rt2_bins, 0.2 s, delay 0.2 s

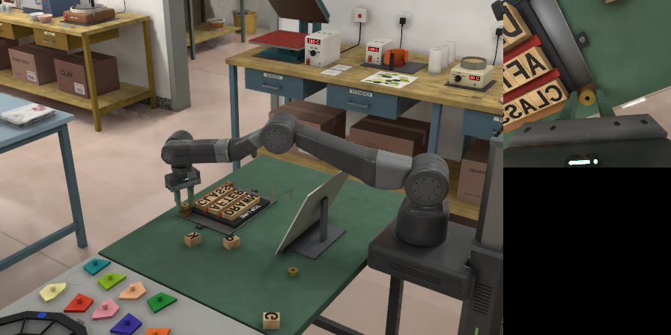R 808 204 43, 0 0 -100, 35 94 0, 35. Base. Camera -430 1477 1024, 54 -72 -43, -81 -59 -2

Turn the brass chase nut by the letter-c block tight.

0 128 128 128 128 128 128 219 128 128 128
